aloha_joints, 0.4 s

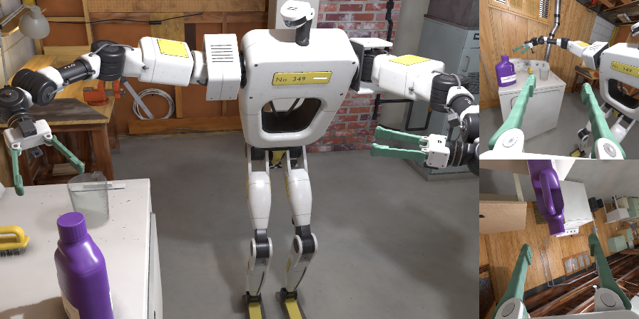R joints -15 106 27 52 -16 61 86, 646 -752 329, 77 46 -44, -48 87 7, 124. L joints 119 16 -96 39 -39 99 -130, 649 52 377, -51 -86 0, -86 51 0, 100. Torso joints 475. Camera 1567 -473 837, -87 16 -46, 17 99 2
[2.082, 0.277, -1.674, 0.687, -0.677, 1.730, -2.262, 0.81, -0.264, 1.842, 0.465, 0.904, -0.279, 1.060, 1.494, 1.00, 0.475]

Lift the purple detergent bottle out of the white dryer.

[2.079, 0.275, -1.670, 0.683, -0.678, 1.730, -2.262, 0.81, -0.577, 1.783, 0.747, 0.864, -0.004, 1.067, 1.587, 1.00, 0.475]
